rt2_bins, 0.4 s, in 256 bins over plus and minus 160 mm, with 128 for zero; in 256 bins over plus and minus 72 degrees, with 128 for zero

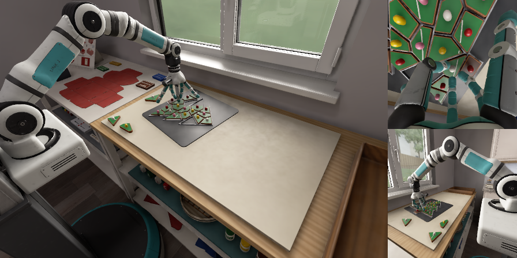R 700 -5 56, -7 -7 -100, 65 75 -9, 26, tips 0 -21 147, 109 -35 133, 13 17 146, -12 17 146, -105 -34 136. Base. Camera 50 -716 613, 56 53 -63, 64 -76 -7

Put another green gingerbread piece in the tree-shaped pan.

0 100 144 143 128 128 135 215 128 129 128 130 128 126 128 128 128 128 128 128 127 128 128 128 128 128
